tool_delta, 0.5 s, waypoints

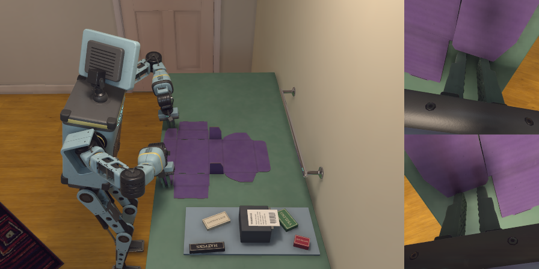R -185 1413 1319, 16 98 -14, 98 -17 -5, 16. L -186 1410 1779, 14 98 12, -99 14 -3, 16. Base. Camera 1435, -1 64 77, 100 1 0

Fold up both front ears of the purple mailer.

R518507453506512501501 L520493454494513499501 B500500500
